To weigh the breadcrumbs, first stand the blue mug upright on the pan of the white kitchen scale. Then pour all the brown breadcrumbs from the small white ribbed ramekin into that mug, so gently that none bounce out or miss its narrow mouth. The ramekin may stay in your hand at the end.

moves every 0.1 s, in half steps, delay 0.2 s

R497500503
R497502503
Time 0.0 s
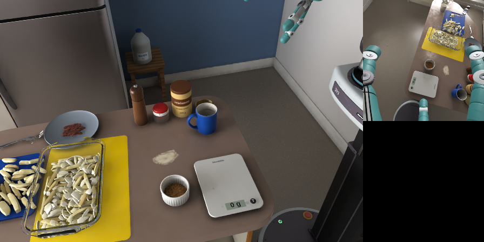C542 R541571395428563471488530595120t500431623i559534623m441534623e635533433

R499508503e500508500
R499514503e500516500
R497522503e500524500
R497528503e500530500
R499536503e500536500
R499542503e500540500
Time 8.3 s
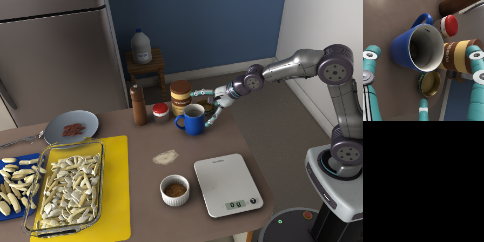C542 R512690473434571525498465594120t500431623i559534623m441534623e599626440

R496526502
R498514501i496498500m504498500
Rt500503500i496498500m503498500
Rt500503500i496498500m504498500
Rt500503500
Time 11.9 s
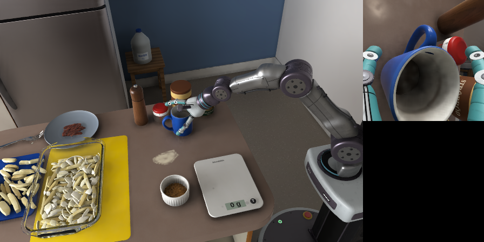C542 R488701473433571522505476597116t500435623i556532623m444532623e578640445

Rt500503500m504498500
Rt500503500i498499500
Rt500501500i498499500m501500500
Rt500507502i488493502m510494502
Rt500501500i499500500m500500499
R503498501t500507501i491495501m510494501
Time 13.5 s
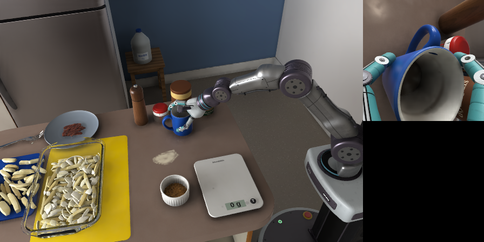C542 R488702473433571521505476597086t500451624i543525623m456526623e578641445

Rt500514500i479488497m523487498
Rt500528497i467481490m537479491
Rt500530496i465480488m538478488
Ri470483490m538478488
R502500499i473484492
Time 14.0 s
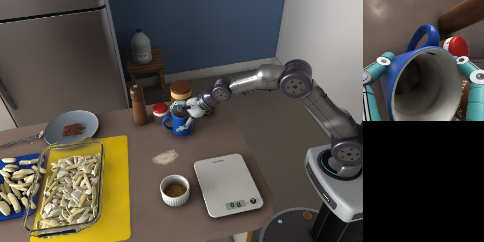C542 R488701473433571521505476597077t500450624i533519622m459524623e578640445

R502494499
R502484499m537477488
R504466494
R507452491m537477487
R509454490500498500500i474485492m537477487
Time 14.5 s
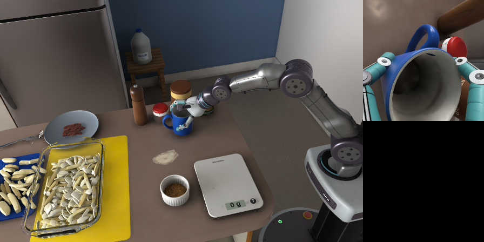C542 R488699473433571521505476597077t500450624i532519622m459524623e578640445

R508464492m537476487
R505482496m536476487
Rm536476487
Rm536476487
Rm536475487
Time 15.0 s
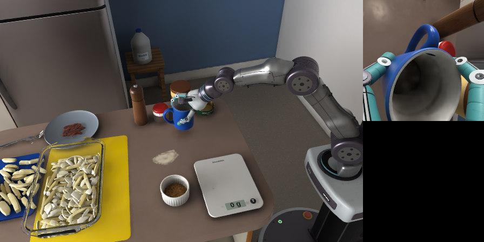C542 R489691471433571521504476597077t500450624i532519622m459524623e581637443

R503496497m536475487
R508494488500498500500m536475487
R515492474500496500500m535475488
R527492452499492498500m535474488
R537488433501486497500m535474488
R544488419501484497500m535474488
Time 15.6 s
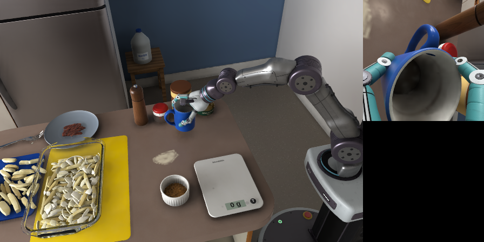C542 R491690467432571519502476597077t500450624i532519622m459524623e583636442

R548490413500482496500m535473488
R548492408500480496500i474485493m535473488
R548496406500480496500t499529495m535473487
R548500406500478496500i475485493m535473487
R548502406500476496500i475485493m535473487
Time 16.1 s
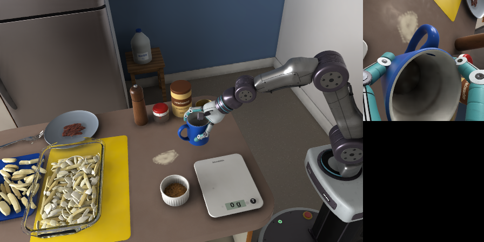C542 R503688445432573509486475596077t500450624i532519622m459524623e594628434

R548504406500476496500i475485493m535473487
R546506409500476496500m535472487
R544508412500476496500t499530496i475485494m535472487
R540508420500478496500i476485494m535472487
R531508439499482498500i476485494m535472487
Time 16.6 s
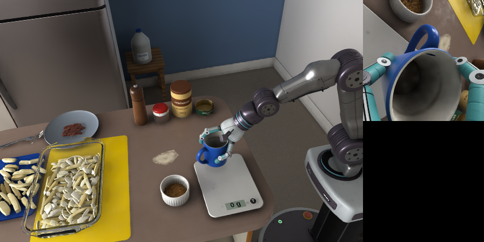C542 R516690422434575496465474590077t500450623i532519622m459524623e605624429

R520506459499488498500m535472487
R509502479m535472487
Ri476485494m535472486
R502498499t499530495m535471486
R502498499500498500500t499530495i476486494m535471486
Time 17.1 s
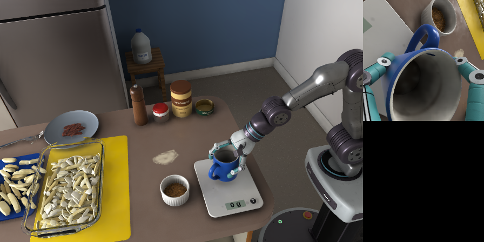C542 R521691410436576488455475586077t500450623i533519622m459524623e609623427

Rt499530495m535471486
R501498502t499530495i477486494m535471486
Rt499530495i477486495m535471486
Ri477486495m535471486
Ri477486495m535471486
R500498504t499531495i477486495m535471486
Rt499531495i477486495m535470486
Rt499531495i477486495m535470486
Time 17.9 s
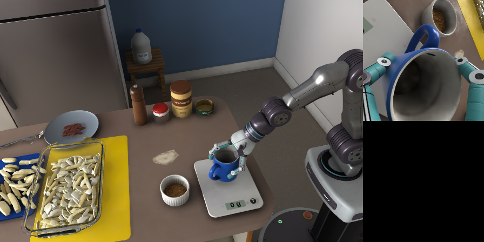C542 R521691410436576488454475585077t500450623i533519622m459524623e609623427

R501498502t499530495i477486495m535470485
Rt499530495i478486495m535470485
R501502502t499531495i478486495m535470485
R502506499t499530495m535470485
R502512499t499530495i478486495m535470485
R504518498500498500500t499530495i478487495m535470485
R504520498t499530495m535469485
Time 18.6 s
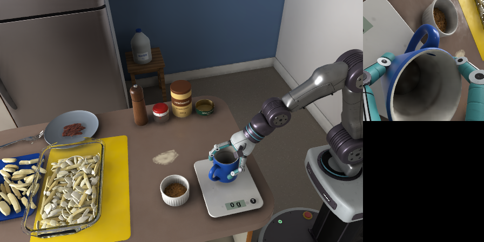C542 R521693410436576488454475585077t500450623i533519622m459524623e608623426

R502518499t499530495i479487496m535469485
R501512502t499530495i479487496m535469485
R501508502t499530495i479487496m535469485
R501506502500500500500t499529496i479487496m534469485
Rt499529496i479487496m535469485
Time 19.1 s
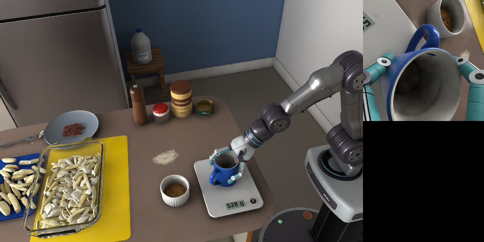C542 R522697409436576488454474585077t500450623i533519622m459524623e607623426

Rt499529496i479487496m534469485
Rt499529496i479487496m534469485
Rt499529496i479487496m534469485
Rt499515499i489493499m520485496
Rt500501500i500500501m500500501
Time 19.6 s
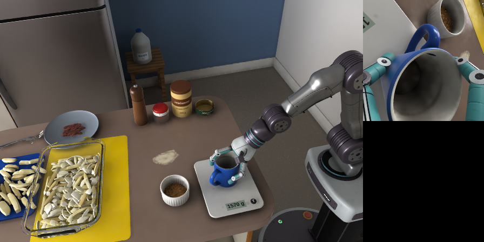C542 R522697409435575487454475585077t500450623i533519622m459524623e606623426

R498502505t500498500i501501500m498501500
Rt500496500i503502500m497502500
R498500505t500491500i513508500m492505500
R500498504t500485499i523514499m485509499
Rt500490500i518510500m490506500
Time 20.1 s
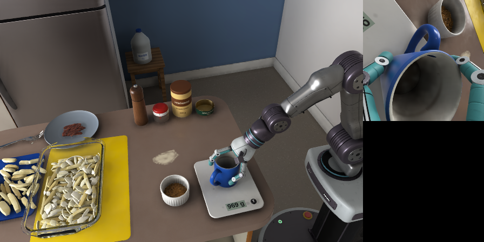C542 R522697409436576488454475585085t500446623i537521623m456525624e606623426

Rt500496500i509505499m495503499
hold
Ri499500500
Rt500501500
R502492504t500496500i504502500m496502500
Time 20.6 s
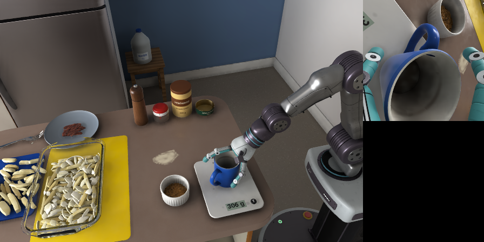C542 R522697409436576488454474585115t500436623i555532623m445532623e606623426

R503480503
R508460503m497502500
R512438504501500502500
R513422505497502503500
R510416502493506505500
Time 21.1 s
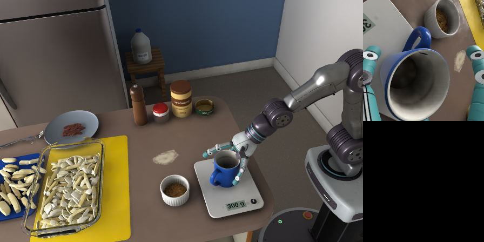C542 R523689409436575488453474585120t500431623i559534623m441534623e612622427

R498426501484514504500
R483446496475526502500
R468462492465534499500
R459474489462538498500
R457484490460540497500
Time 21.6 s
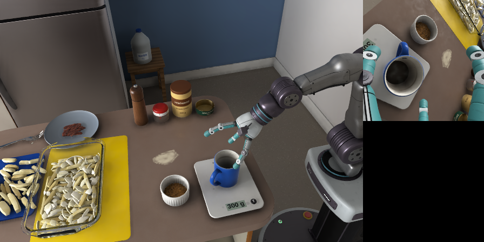C542 R521671408432572486470490595120t500431623i559534623m440534623e616622428

R459488489459540495500
R459490489458540494500
R459494489458540494500
R459500489459540491500
R456502488460540488500
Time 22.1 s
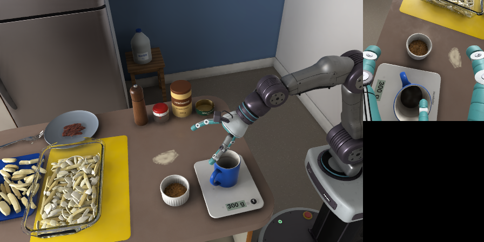C542 R511668405431571485503523597120t500431623i559534623m440534623e608623426

R457508490462540486500
R459514489462542486500
R459526489463542485500
R459540489464542482500
R461558490466542482500
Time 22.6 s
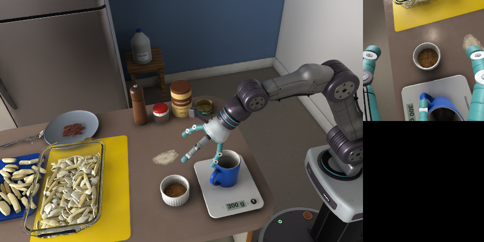C542 R499672401435575486546553571120t500431623i559534623m440534623e592629422

R461572490469542483500
R468570492475534487500
R479552496483524490500
R489530500491514493500
R496510502495506498500
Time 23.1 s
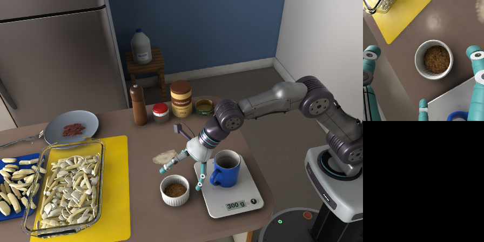C542 R490688398442581487572558537120t500431623i559534623m440534623e579638419

hold
hold
hold
hold
R497508503501500497500t500502501i498499501m502499501
R494520502501500493500t500507502i491495503m509495503
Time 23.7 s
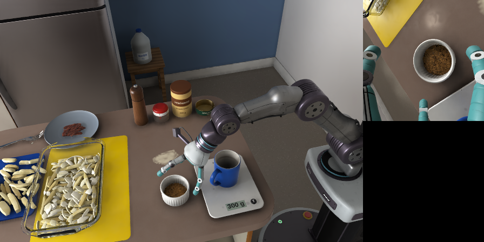C542 R489690397443581487574558534120t500431623i559534623m440534623e578639419

R487536501503500486500t500502501i498499501m502499501
R482548499503500481500t500508502i488493503m511493503
R480552500505500481500t500498499i502501499m498501499
R483550501504500483500t500506501i492495502m508495502
R487538501502500488500t500496498i506503497m494503497
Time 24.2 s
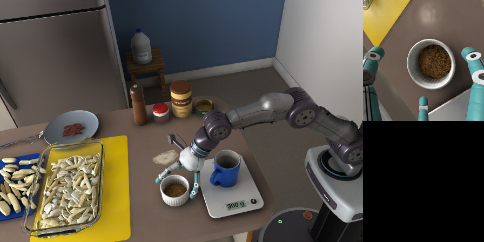C542 R487697397451586489579550535113t500436625i554531625m446531625e571647417

R494526502501500493500t500502499i501500498m499501498
R499514503t500502499i502501498m498501498
R501508502t500505499i498499499m501499499
R501502502500500500500t500502500i500500499
R501500502t500508501i490494502m510494502
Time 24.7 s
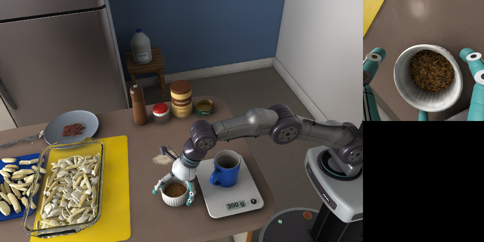C542 R484707397460591491584541537109t500439624i553530624m447531624e563658416

Rt500500499i499499500m502499500
Rt500508501i487493502m512493502
Rt500496499i502501499m497502499
Rt500497500i504502499
Ri506504498m494503498
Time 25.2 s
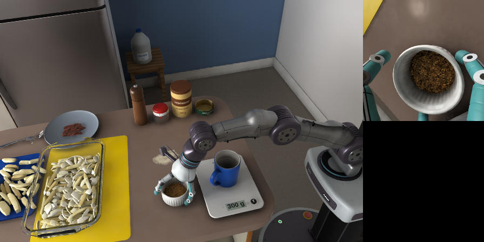C542 R484708397460591491584541537092t500446624i545526625m454526625e562659416

R503498503i504502499m497502499
hold
hold
hold
hold
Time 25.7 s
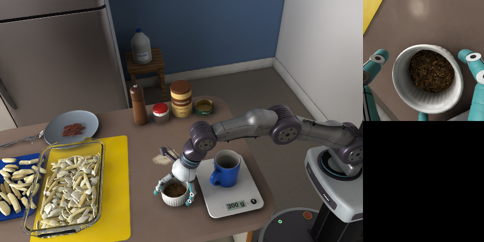C542 R484707397460591491584541537104t500442624i551529623m449529623e563658416

Rt500512500i490494500m510494500
hold
Ri490494500m510494500
Rt500505499i501501500m498501500
Rt500498500i492495500m508496500
Rt500510500i476486498m524486498
Rt500522498i462478491m538478491
Rt500527496i460477488m540477488
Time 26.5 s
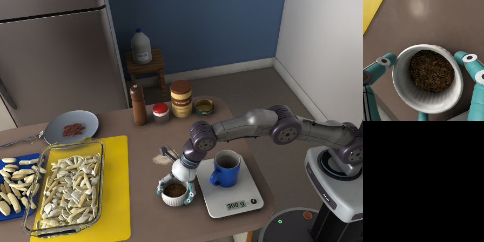C542 R484707397460591491584541537088t500452623i545526623m455526623e563658416

R501494502
R503490503
R509478505
R516462506t500525496
R523450508
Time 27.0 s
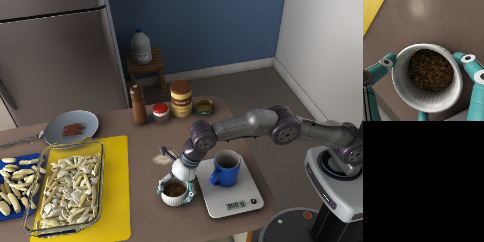C542 R484705397460591491584541537084t500453624i543525623m457525623e563657416

R530444509
R527452508
R520466507
R513480505
hold
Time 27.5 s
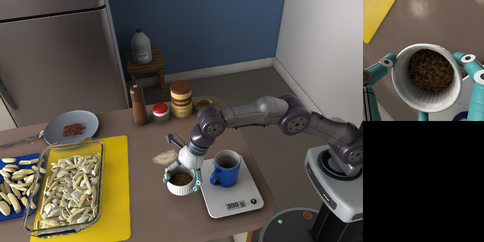C542 R490694398460591491584541537084t500453624i543525623m457525623e568650417

hold
hold
R507486506502494504500
R513472510504488509500
R521452515509478516500
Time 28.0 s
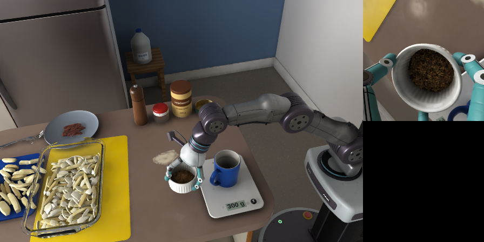C542 R491693398460591491583541537084t500453624i543525623m457525623e569649417

R529438518514468522500
R534436520519462525500
R534442520522460526500
R533450521524460527500
R533454521526462526500
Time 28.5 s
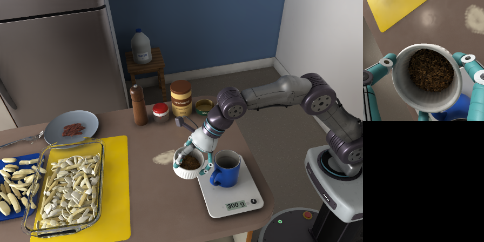C542 R497678402445582489558548565084t500453624i543525623m457525623e585633421

R533456521529462523500
R532458519531464522500
R530458520533464521500
R527458519534464518500
R527458517536464518500
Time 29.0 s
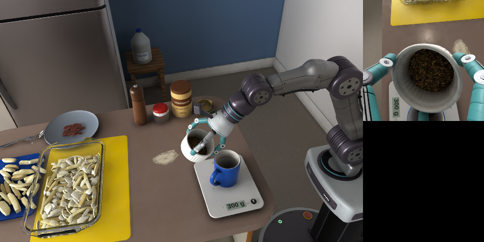C542 R505666407431572488521536591084t500453624i543525623m457525623e601625425

R527460517537466515500
R525460518538466514500
R520462516540466512500
R517468515539468510500
R514474512535472507500
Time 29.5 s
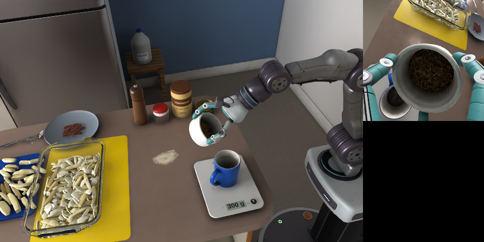C542 R511656411426566488490506599084t500453624i543525623m457525623e609623427

R509482507526478506500
R506490504517486504500
hold
R502498504503498501500
hold
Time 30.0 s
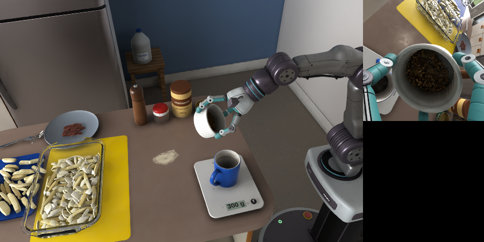C542 R514651412424564489470481593084t500453624i543525623m457525623e613622428

hold
hold
hold
R499500503
R497500503
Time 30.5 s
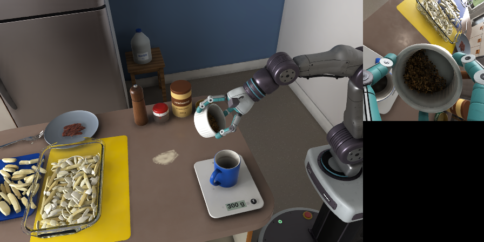C542 R514651412424564489470480593084t500453624i543525623m457525623e614622428

hold
hold
hold
hold
R502504504i461476488
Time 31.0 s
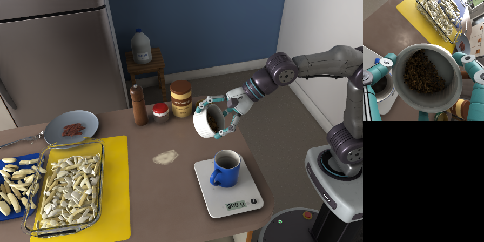C542 R513651412424564489470480593084t500453624i543525623m457525623e613622428

R502516504i461476488e500518500
R501530502i461476488e500536500
R499544503i461476488e500544500
R499552503i461476488e500542500
R501550502i461476488e500542500
R502542504i461476488e500542500
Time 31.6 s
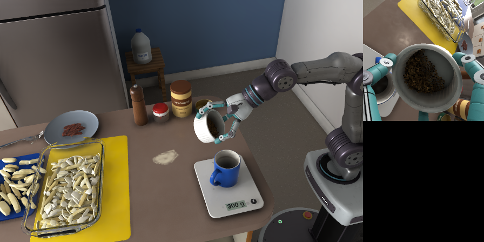C542 R513659412424564489470480593084t500453624i543525623m457525623e613630428

R502538504i461476488e500542500
R501536502i461476488e500542500
R501526502i461476488e497542499
Ri461476488
Ri461476488
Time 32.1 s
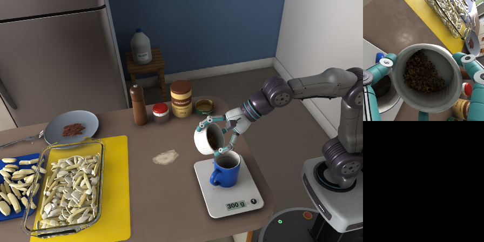C542 R513670412424564489470480593084t500453624i543525623m457525623e614639428

Ri461476488
Ri461476488
Ri461476488
Ri461476488
R501502502502498506500i461476488
R502504499505494511500i461476488
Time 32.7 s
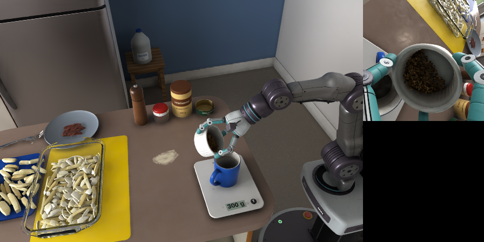C542 R513671412424564489470481593084t500453624i543525623m457525623e613642428

R506504498506492519500i461476488
R509506496509490527500i461476488
R509508496511488532500i462476488
R509508496510490535500i462475488
R510508498510492535500i462475488
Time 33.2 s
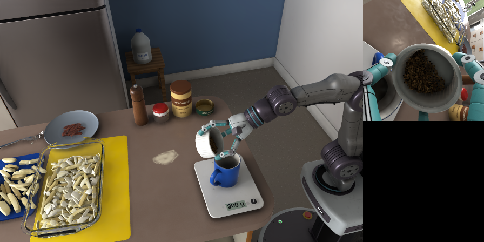C542 R514672411417554487468472590084t500453624i543525623m457525623e619641428

R512508497510492535500i462475488
R510506498508494534500i462475488
R510504498507496532500i462475488
R508504499507496527500i462475488
R506504500506498524500i462475488
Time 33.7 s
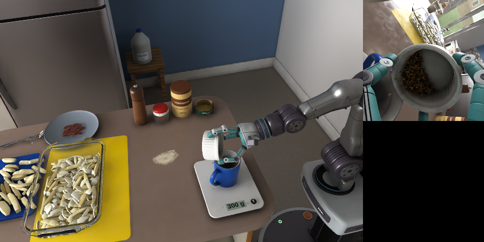C542 R517674410405526483473455585084t500453624i543525623m457525623e625641429

R504502500503498518500i462475488
R504502500504498516500i462475488
R504502500504498514500i462475488
R503500501501500513500i462475488
R503498501501500513500i462475488
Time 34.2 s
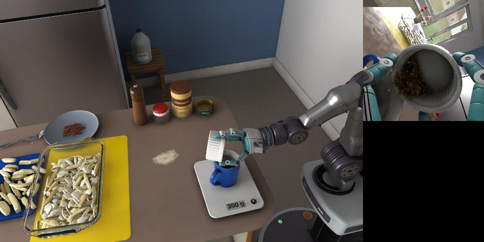C542 R519675409402507482481446582084t500453624i543525623m457525623e623641429

R503498501504500514500i462475488
R504496500504500514500i462475488
R504496500503500512500i462475488
R503496501503500512500i462475488
R503496501503500512500i462475488
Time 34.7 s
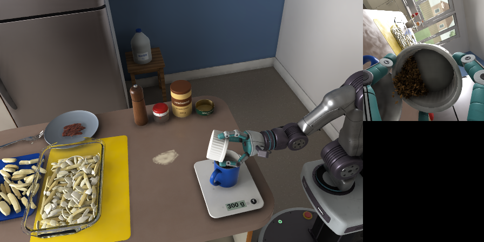C542 R520674409402494481488441580084t500453624i543525623m457525623e620641429

R503494501501500513500i462475488
R505494502502500514500i462475488
R505496502504500514500i462475488
R503496501503500512500i462475488
R503496501503500512500i462475488
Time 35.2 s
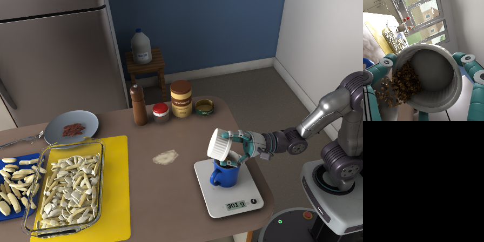C542 R521673409403484481494439579084t500453624i543525623m457525623e617642428

R503494501504500514500i462475488
R503494503501500513500i462475488
R503496503502500510500i462475488
R503496501501500508500i462475488m538478488
R501498502500500506500i462475488
